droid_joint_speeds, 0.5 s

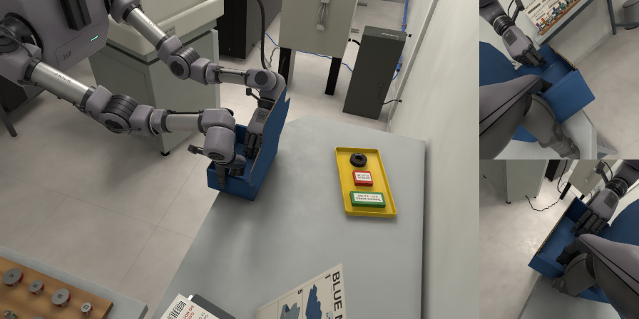R joints 54 -12 49 17 -100 -78, 632 -97 844, 0 -22 -98, -2 97 -22, 12, tips 15 34 123, 22 60 123, 5 62 122, -12 44 56, -28 40 51. L joints 51 -3 50 37 -95 -81, 635 126 815, 1 -4 -100, -2 100 -4, 96, tips 15 12 123, 26 -105 124, 5 -106 125, -16 -106 122, -40 -102 103. Torso joints 391. Base. Camera 982 -754 1695, -29 64 -71, 91 42 1

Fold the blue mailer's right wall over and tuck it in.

[0.07, -0.16, -0.24, -0.48, 0.11, 0.03, 0.59, 0.001, -0.036, 0.003, 0.003, 0.026, 0.003, 0.000, 0.020, 0.004, 0.000, -0.004, 0.014, -0.001, -0.002, 0.008, 0.00, 0.00, 0.00, 0.00, 0.00, 0.00, 0.00, 0.000, 0.000, 0.000, 0.000, 0.000, 0.000, 0.000, 0.000, 0.000, 0.000, 0.000, 0.000, 0.000, 0.000, 0.000, 0.000, 0.000, 0.000, 0.000]
